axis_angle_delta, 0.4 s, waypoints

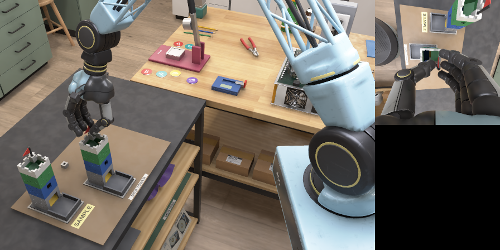R 647 -336 219, 22 15 -96, 90 -42 14, 11, tips 0 -16 176, 30 11 177, 0 18 178, -30 13 177. Camera 394 513 965, -2 -75 -66, -100 3 0

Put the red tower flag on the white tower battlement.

position: 0.0 0.0 0.2; gripper: 1.7; thumb: 0.0 -0.6 0.0; index: 0.0 0.8 0.1; middle: 0.0 0.1 0.0; ring: 0.0 0.7 0.1
